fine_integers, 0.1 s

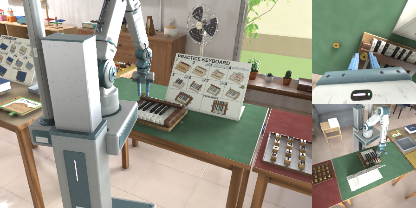R 412 -99 860, -1 0 -100, 9 -100 0, 31. Base. Camera -880 -396 1431, 89 16 -43, 18 -98 2
41191,-9887,86035,-31379,-1461,90,3077,0,0,0

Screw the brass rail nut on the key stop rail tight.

41195,-9880,86028,-30028,-9275,89,3077,5,-1,-4
